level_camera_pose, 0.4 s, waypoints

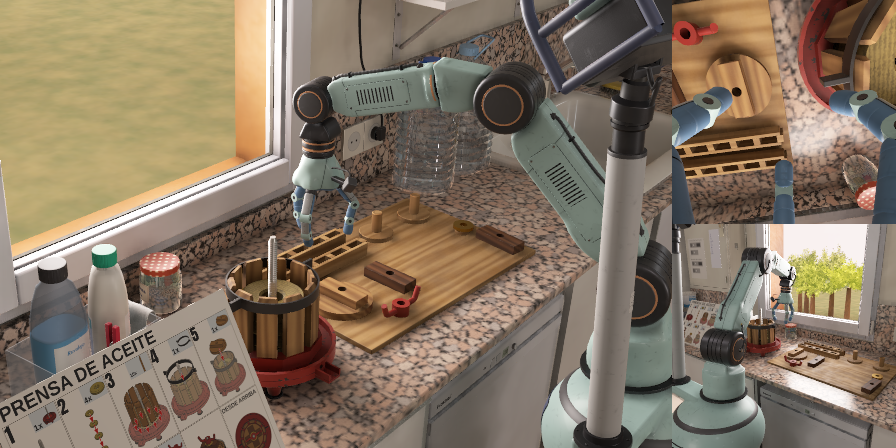R 1 844 1644, 3 100 -7, -99 2 -17, 86, tips 0 -55 147, 43 25 147, -42 24 147. Base. Camera 1060, 2 45 89, 100 -4 0
R500711661503600493401502483086t500500500i500500500m500500500 B500500500

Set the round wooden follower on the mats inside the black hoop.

R505715665503600494409500459064t500509500i491495499m508496499
